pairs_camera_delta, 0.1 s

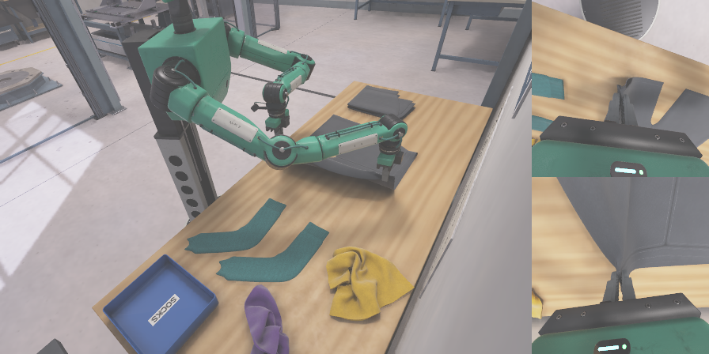R 440 -2 1066, 17 76 63, 52 -61 59, 7. L 57 -152 1199, 12 74 66, 52 -61 60, 5. Base. Camera 1646, -10 -74 -67

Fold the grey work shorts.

R: position x=+6 y=-18 z=-5 rotation rx=-0.9 ry=-0.2 rz=-1.9 grip=+1 | L: position x=+9 y=-31 z=-8 rotation rx=+0.0 ry=-1.4 rz=-0.8 grip=-1 | base forward=+0 left=+0 turn_left=+0.0
